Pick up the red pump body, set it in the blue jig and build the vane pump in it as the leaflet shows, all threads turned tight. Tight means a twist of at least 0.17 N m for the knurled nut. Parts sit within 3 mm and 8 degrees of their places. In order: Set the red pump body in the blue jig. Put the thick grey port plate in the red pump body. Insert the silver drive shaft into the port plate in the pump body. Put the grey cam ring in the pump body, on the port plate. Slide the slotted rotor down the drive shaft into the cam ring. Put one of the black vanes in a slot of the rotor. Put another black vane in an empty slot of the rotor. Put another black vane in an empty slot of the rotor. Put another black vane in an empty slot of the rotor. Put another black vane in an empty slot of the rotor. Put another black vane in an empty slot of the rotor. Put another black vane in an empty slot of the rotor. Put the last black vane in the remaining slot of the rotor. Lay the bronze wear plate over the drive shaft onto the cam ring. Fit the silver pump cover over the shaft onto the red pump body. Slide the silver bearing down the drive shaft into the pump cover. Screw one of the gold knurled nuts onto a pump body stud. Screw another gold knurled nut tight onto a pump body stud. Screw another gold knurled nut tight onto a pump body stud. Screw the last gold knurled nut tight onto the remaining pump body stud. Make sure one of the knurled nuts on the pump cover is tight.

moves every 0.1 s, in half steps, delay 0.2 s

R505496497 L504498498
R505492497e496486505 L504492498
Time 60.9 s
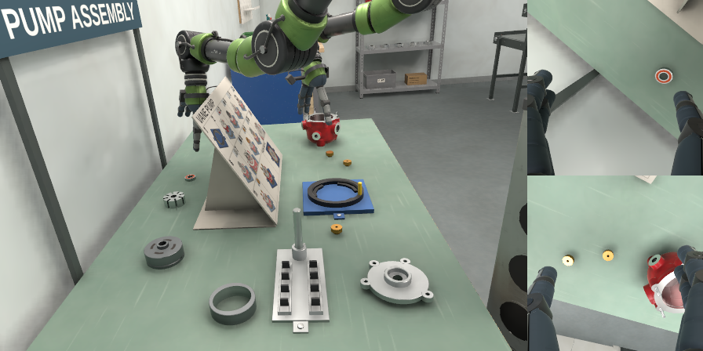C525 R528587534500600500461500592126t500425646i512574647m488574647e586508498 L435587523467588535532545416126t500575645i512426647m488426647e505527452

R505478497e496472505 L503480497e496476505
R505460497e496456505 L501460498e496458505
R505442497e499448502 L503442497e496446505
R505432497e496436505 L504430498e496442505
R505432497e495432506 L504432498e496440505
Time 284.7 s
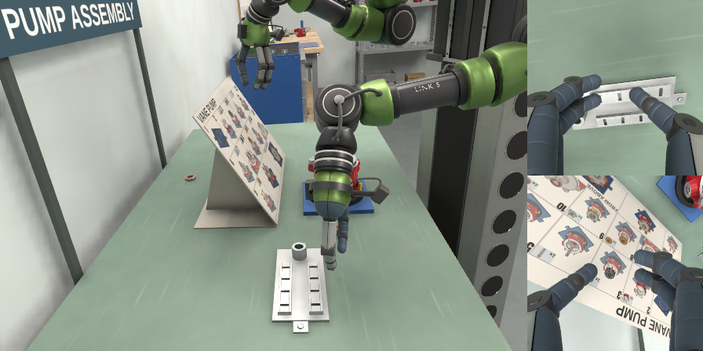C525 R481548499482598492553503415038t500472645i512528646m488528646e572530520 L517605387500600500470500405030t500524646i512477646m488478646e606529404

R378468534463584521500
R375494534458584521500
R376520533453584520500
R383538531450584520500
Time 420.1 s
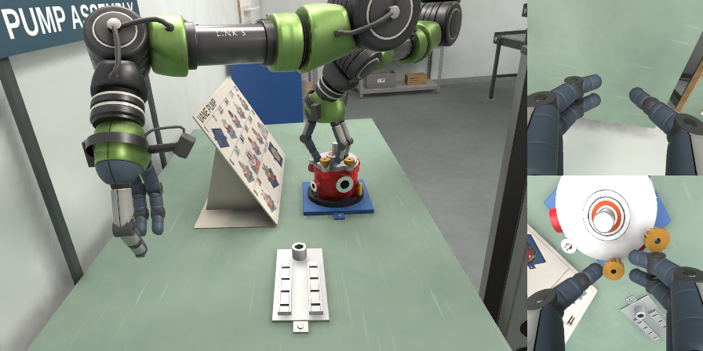C525 R524590454501600500591499459027t500478644i512522647m488522647e601530508 L451571357500600500502500400030t500524645i512477647m488477646e534512400

R499498502499448504500i500495500m500495500
R500498503497538503500t500502500i500498500m500499500
R503500503497606500500t500508498i500496498m500496498
R502498501499634502500t500504500i500499500m500498500
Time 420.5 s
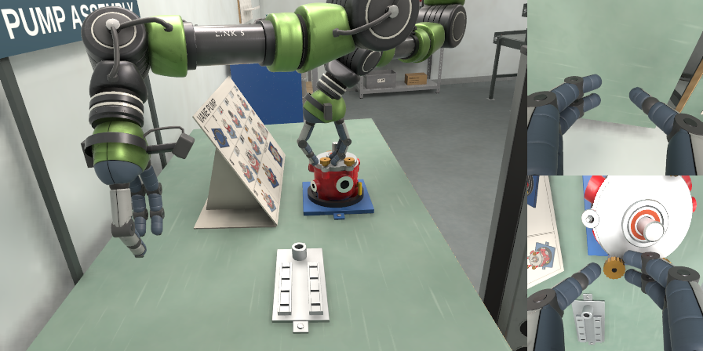C525 R524590455500600500600500490022t500477645i512516647m488517647e605531512 L451571357500600500502500400030t500524645i512477647m488477646e534512400

R502498501500644500500t500499500i500501500m500501500
R502498501502646501500t500503500i500498500m500498500
R503496503501646498500t500508497i500494498m500494498
R503496503503630500500t500511496i500491497m500491497
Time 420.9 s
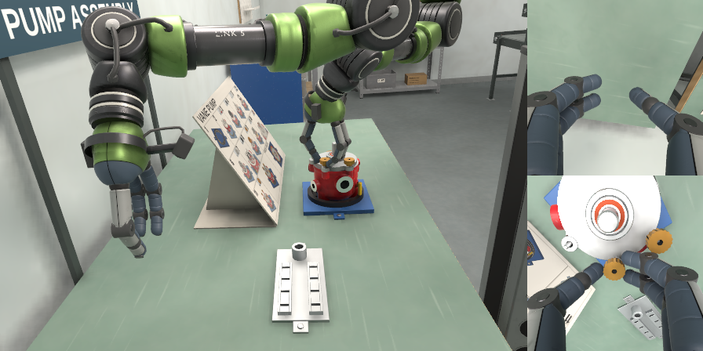C525 R523590454500600499561499421018t500480645i512515646m488515646e597528504 L451571357500600500502500400030t500524645i512477647m488477646e534512400

R503496503503552500500t500506498i500497499m500496499
R503496503503464500500t500499500i500504500m500503500
R503496503501396498500t500496501i500509501m500508501
R503496503500366500500t500496501i500508501m500508501
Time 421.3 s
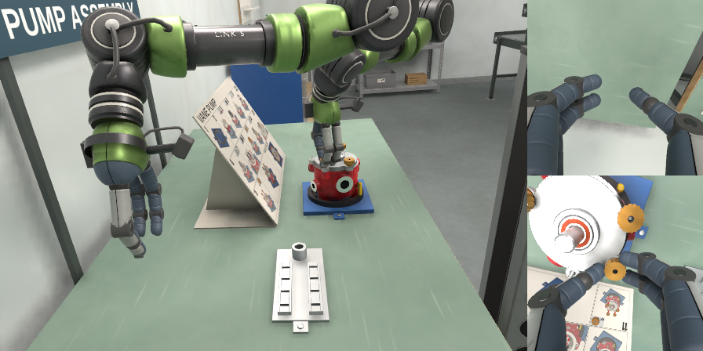C525 R523590454500600500535500406016t500481644i512514646m488514646e592526499 L451571357500600500502500400030t500524645i512477647m488477646e534512400

R503498503502358501500t500496502m500506501
R502498501500356503500t500502501i500496500m500496500
R502498501500356503500t500505500i500495500
R500498500499370504500t500506500i500495500
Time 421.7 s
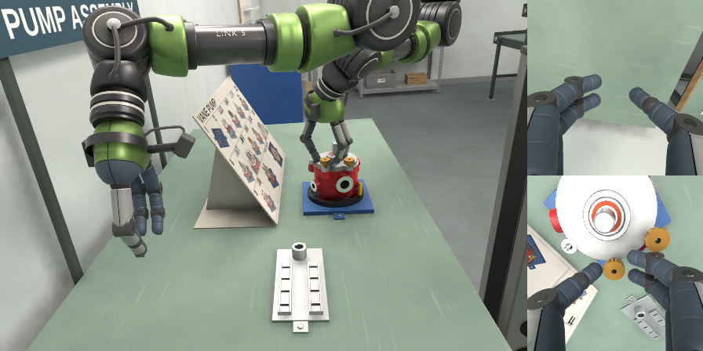C525 R524590454501600500591499458026t500477646i512521647m488521647e601530508 L451571357500600500502500400030t500524645i512477647m488477646e534512400

R502498501499448504500t500503499i500500499m500499500
R502500501497536503500t500506497i500498498m500498498
R504500501497606500500t500510495i500495497m500494497
R504500501500634500500t500511495i500494498
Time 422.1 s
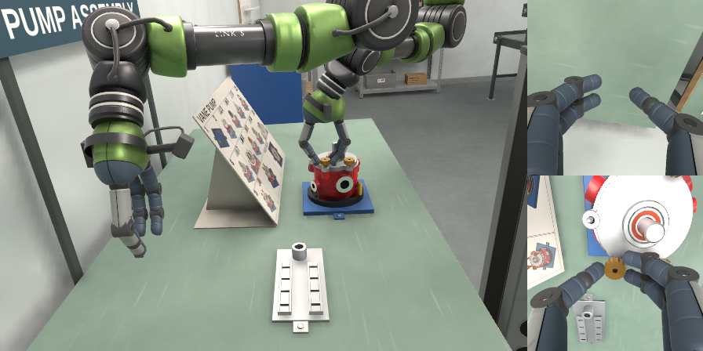C525 R523590454500600500600500498018t500481646i512516645m488516646e605531512 L451571357500600500502500400030t500524645i512477647m488477646e534512400

R504498501500644500500t500511496i500495499m500495498
R506496502500646500500
R506496502500646500500
R506496502503630500500t500508497i500497499m500496499
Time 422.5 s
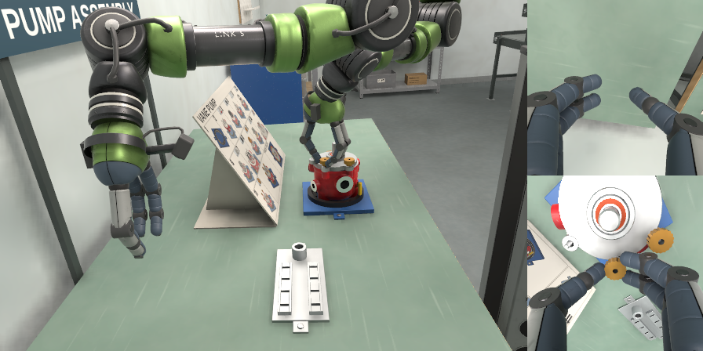C525 R523590454500600499569499428014t500482644i512514645m488514645e597528504 L451571357500600500502500400030t500524645i512477647m488477646e534512400

R504496501503554500500t500503499i500499500m500499500
R504496501503464500500t500499500i500501500m500501500
R504498501501396498500t500498500i500502500m500502500
R503498503500366500500t500498500i500502500
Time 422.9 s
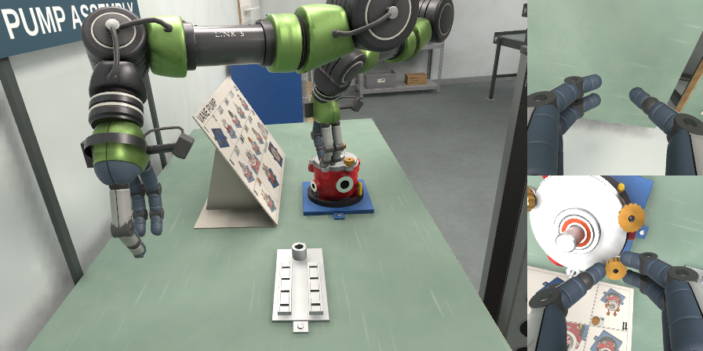C525 R523590454500600499535500406016t500481645i512514645m488515645e592526499 L451571357500600500502500400030t500524645i512477647m488477646e534512400

R503498503502358501500i500502500m500502500
R502498501500356503500t500498501i500500502m500499502
R500498500500356503500t500503500i500500501m500500501
R500498500499372504500t500508498i500496499m500496499
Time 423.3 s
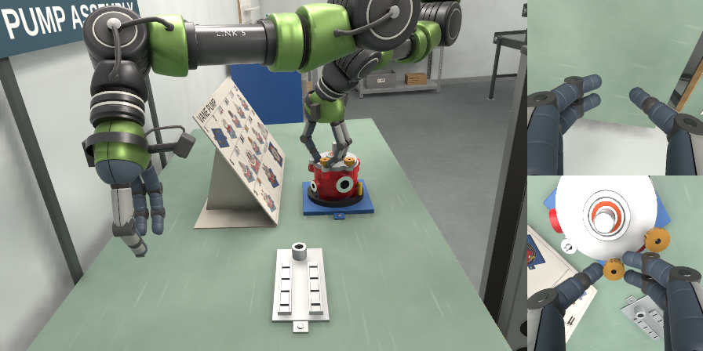C525 R524590454501600500595499468022t500478645i512517646m488517646e601530508 L451571357500600500502500400030t500524645i512477647m488477646e534512400

R499498502499448504500t500513495i500493497m500493497
R503498503497538503500
R504498501497606500500t500511496i500493498m500493498
R504498501499634502500t500510497
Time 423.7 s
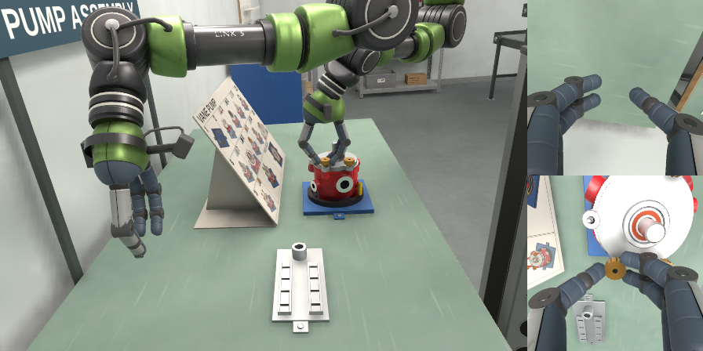C525 R523590454500600500600500498014t500482644i512513645m488514645e605531512 L451571357500600500502500400030t500524645i512477647m488477646e534512400

R504498501500644500500i500495499
R504498501500646500500
R503498503500648500500
R503498503503632500500t500508497i500496499m500495498
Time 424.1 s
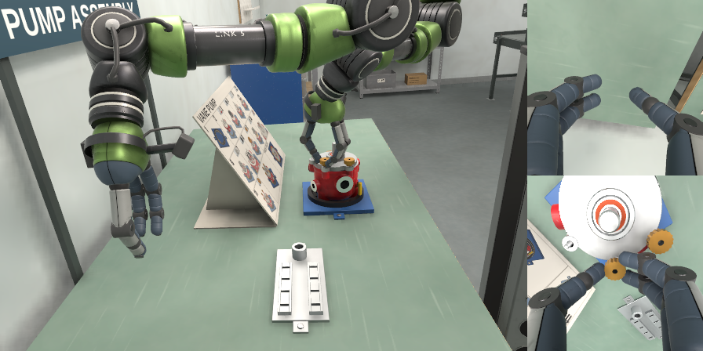C525 R523590454500600499570499428014t500482644i512512645m488513645e597528504 L451571357500600500502500400030t500524645i512477647m488477646e534512400

R503496503503556500500t500503499i500499499m500498499
R503496503503466500500t500499500i500501500m500501500
R503498503501396498500t500498500i500502500m500502500
R503498503502366501500t500497500i500503500m500503500
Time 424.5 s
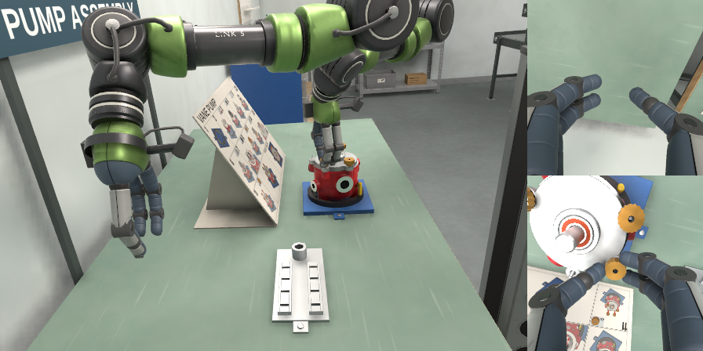C525 R523590454500600499542499409017t500481644i512514645m488515646e592526499 L451571357500600500502500400030t500524645i512477647m488477646e534512400

R503498503502358501500
R502498501500356503500t500498501i500503501m500502501
R502498501500356503500t500504499i500498500m500498500
R500498500499364504500t500509498i500494499m500494499
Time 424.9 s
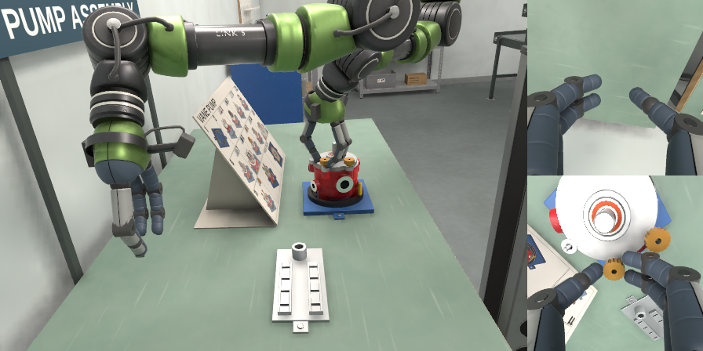C525 R524590454501600500595499468022t500478645i512517646m488517646e601530508 L451571357500600500502500400030t500524645i512477647m488477646e534512400

R500498500499402504500t500512496i500491497m500491497
Ri500493498
Rt500510497i500493498m500492498
R503496500
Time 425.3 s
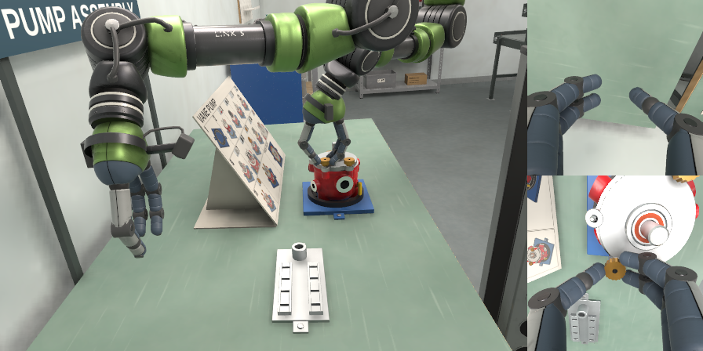C525 R523590454500600501598500519014t500482644i512513645m488514645e606531514 L451571357500600500502500400030t500524645i512477647m488477646e534512400

Rt500510497
hold
R503498500498524499500t500511496i500493498m500492497
R504498501498568499500
R504498501498610499500
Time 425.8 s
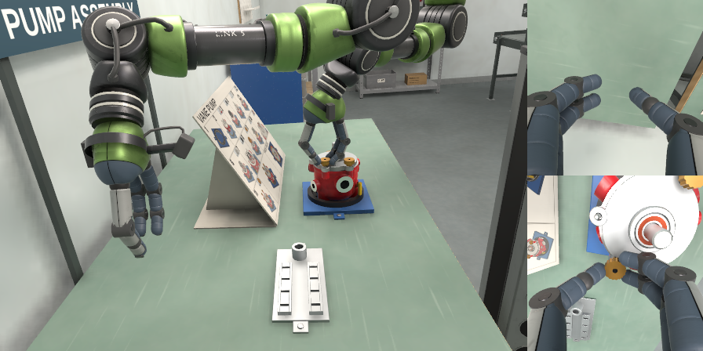C525 R523590454500600500598500520014t500482644i512513645m488513646e606531514 L451571357500600500502500400030t500524645i512477647m488477646e534512400

R504498501500634500500
R504498501502644501500
R503498503502646501500
R503498503502646501500
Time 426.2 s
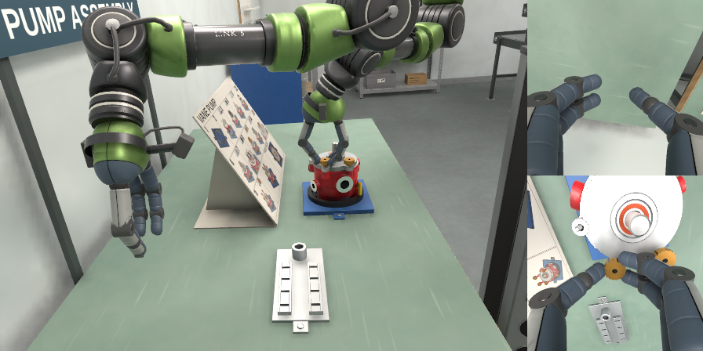C525 R523590454501600499593499462013t500482644i512512645m488513646e600530507 L451571357500600500502500400030t500524645i512477647m488477646e534512400

R503498503503646500500
R503498503503596500500t500505499i500497499m500496499
R503498503503508500500t500499500i500499500m500499500
R503498503503426500500t500499500i500501500m500501500
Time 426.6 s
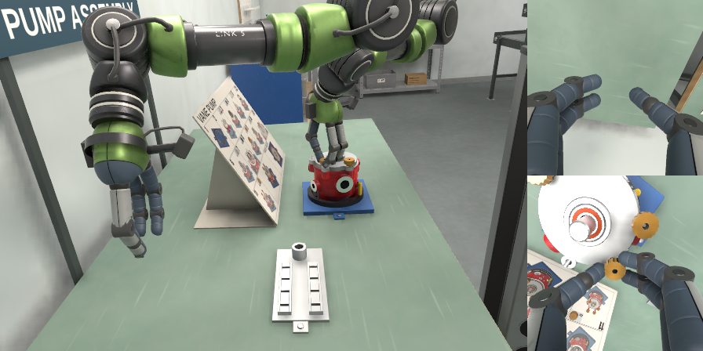C525 R523590454499600499535499406014t500482644i512512645m488513646e591525498 L451571357500600500502500400030t500524645i512477647m488477646e534512400

R503498503502378501500t500498500i500503500m500503500
R503498503502362501500t500497500i500503500m500504500
R503498503502356501500
R502498501502356501500t500503500i500499500m500498500
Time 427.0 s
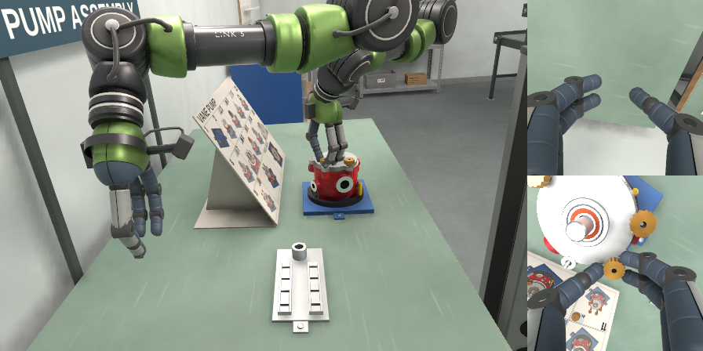C525 R523590454500600499566499425019t500479645i512515646m488515646e597528504 L451571357500600500502500400030t500524645i512477647m488477646e534512400

R502498501500356503500t500508498i500494499m500493499
R499498502497406503500t500513496i500491497m500490497
R502498501497494503500i500492497m500492497
R502498501497576503500t500511496i500493497m500492497
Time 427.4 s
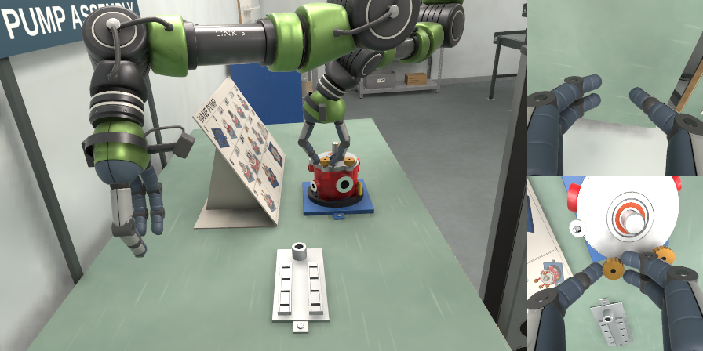C525 R524590454501600501600499498016t500480645i512513645m488513646e605531513 L451571357500600500502500400030t500524645i512477647m488477646e534512400

R504498501499624502500i500493498
R503498503499640502500
R503498503500646500500
R503498503500646500500
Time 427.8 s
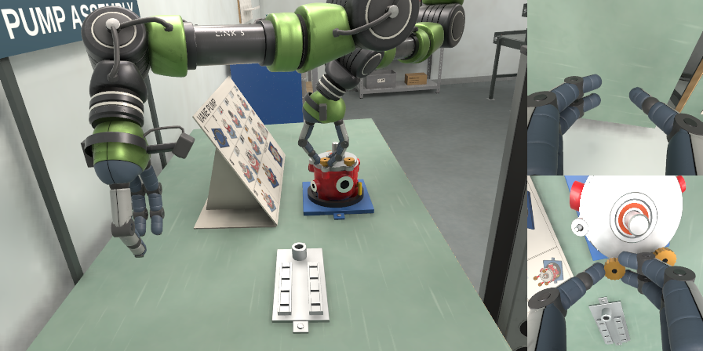C525 R523590454500600499593499462014t500481644i512512645m488513646e601530507 L451571357500600500502500400030t500524645i512477647m488477646e534512400

R503498503501646498500
R503496503503594500500t500505499i500497499m500496499
R503498503503506500500t500499500i500499500m500499500
R503498503503424500500t500498500i500501500m500501500
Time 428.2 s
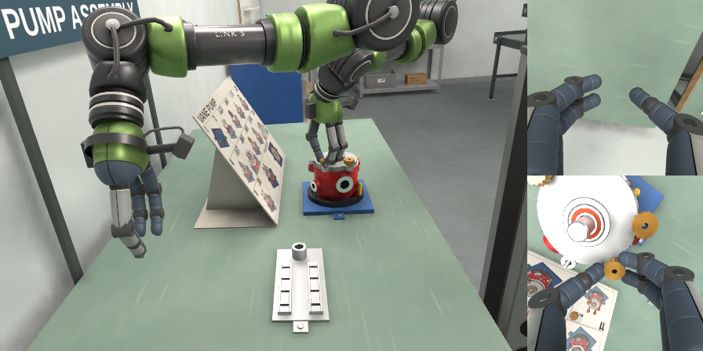C525 R523590454500600498534499406014t500481644i512512645m488513646e591525498 L451571357500600500502500400030t500524645i512477647m488477646e534512400

R503498503500376500500t500497500i500503500m500503500
R503498503502360501500t500497500i500503500m500504500
R502498504500356503500
R502498501500354503500t500502500i500499500m500498500
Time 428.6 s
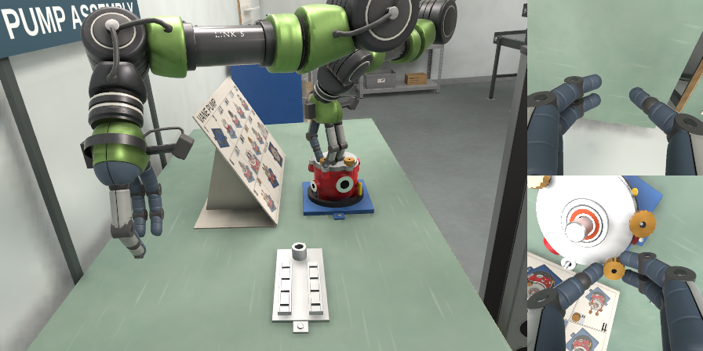C525 R524590454501600499566499425019t500478645i512514646m488515646e597528504 L451571357500600500502500400030t500524645i512477647m488477646e534512400

R500498500500354503500t500508499i500494499m500493499
R498496499499404504500t500501501i500500501m500499501
R500496500499492504500t500502500i500499500m500500499
R502496501497574503500t500506497i500497498m500497498
